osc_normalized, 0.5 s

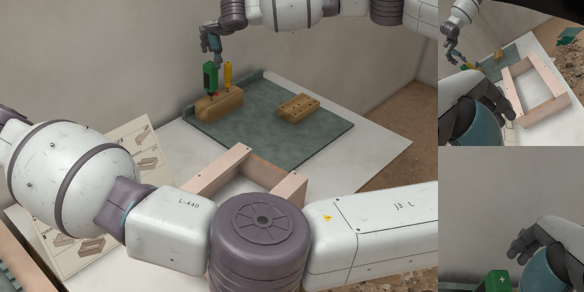R 971 -332 280, 8 -7 -99, 77 -62 11, 80, tips 21 8 153, 34 108 154, 9 109 154. L 749 475 405, 0 0 -100, 8 100 0, 51, tips 21 -22 153, 30 -93 155, 6 -93 155. Base. Camera 190 902 1078, 40 -66 -63, -85 -52 0

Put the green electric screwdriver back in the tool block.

[-0.574, 0.153, 0.199, 0.000, 0.000, 0.000, -0.35, 0.000, 0.000, 0.000, 0.000, 0.000, 0.000, 0.000, 0.000, 0.000, 0.000, 0.000, 0.000, 0.000, 0.000, 0.000, 0.14, 0.000, 0.000, 0.000, 0.000, 0.000, 0.000, 0.000, 0.000, 0.000, 0.000, 0.000, 0.000]
